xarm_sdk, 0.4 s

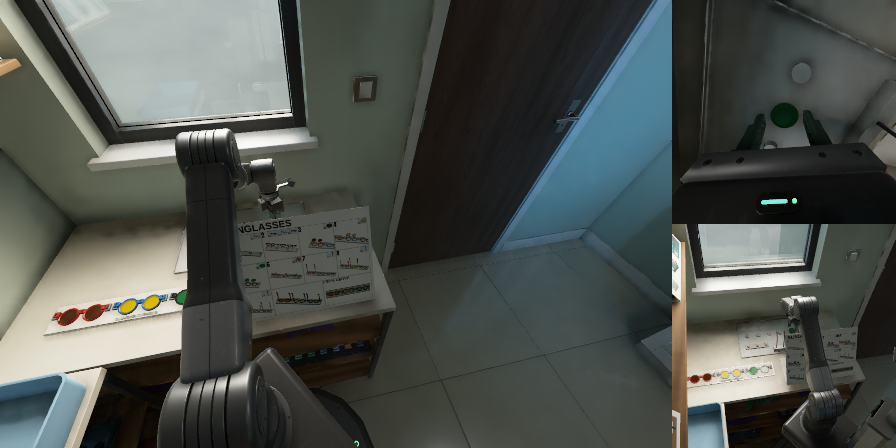R 581 -438 41, 0 0 -100, -99 17 0, 54. Base. Head -46 45. Camera -111 -61 777, 49 -51 -71, -72 -69 0
arm.set_servo_cartesian([581.0, -438.5, 40.9, -179.9, 0.2, -99.7])
arm.set_gripper_position(416)
base.move(0.0, 0.0, 0.0)
head.move(-46.2, 45.2)

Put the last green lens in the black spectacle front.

arm.set_servo_cartesian([580.5, -437.9, 28.7, -179.9, 0.1, -99.7])
